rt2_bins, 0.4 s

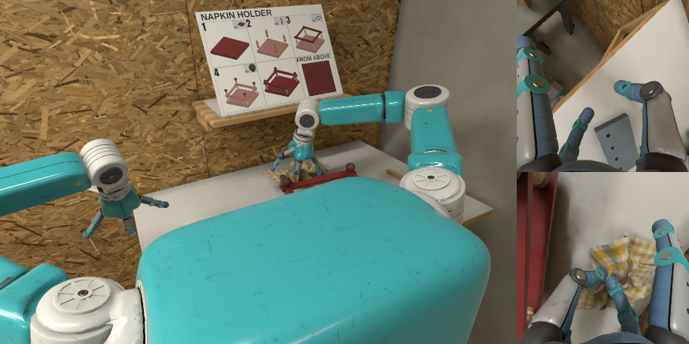R 531 -293 98, 26 2 -97, 84 -49 22, 0, tips 0 -1 121, 75 0 122, 0 8 123, -77 0 121. L 441 220 146, 40 -2 -91, 91 11 40, 39, tips 0 27 124, 90 0 114, 0 -25 123, -92 0 112. Base. Camera -248 178 603, 80 -35 -49, -42 -91 -4

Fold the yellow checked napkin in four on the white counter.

0 124 150 162 127 116 129 255 128 128 128 128 128 128 128 128 128 128 128 128 131 125 129 99 135 120 162 128 128 128 128 128 128 128 128 128 128 128 128 128 128 128
